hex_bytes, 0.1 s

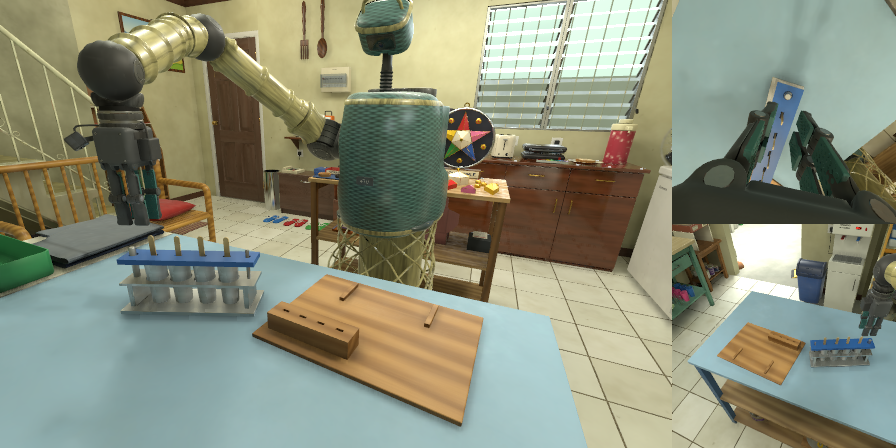R -353 173 559, 0 100 0, 1 0 100, 28. Camera 363, 0 32 95, 100 -1 0

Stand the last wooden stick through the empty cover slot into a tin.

8028027368087FD80075E
